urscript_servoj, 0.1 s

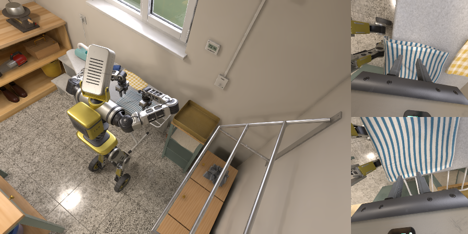R joints 105 33 -118 115 -86 67 -12, 375 -116 952, -1 0 -100, 100 -1 -1, 36. L joints 57 36 -63 116 -111 107 163, 371 123 953, -1 0 -100, 100 2 -1, 36. Torso joints 461. Base. Camera -404 -664 2195, 56 20 -80, 54 -82 18
servoj([1.8302, 0.5834, -2.0607, 2.0074, -1.5001, 1.1716, -0.2070]) # right
rq_move(173) # right
servoj([0.9980, 0.6212, -1.0981, 2.0317, -1.9305, 1.8642, 2.8399]) # left
rq_move(172) # left
set_torso([0.461])
set_base([0.000, 0.000, 0.0000])

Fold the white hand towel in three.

servoj([1.8080, 0.5400, -2.0575, 1.8415, -1.4401, 1.1762, -0.3400]) # right
rq_move(179) # right
servoj([1.0317, 0.5864, -1.0991, 1.8798, -1.9382, 1.8417, 2.7409]) # left
rq_move(179) # left
set_torso([0.462])
set_base([0.000, 0.000, -0.0002])
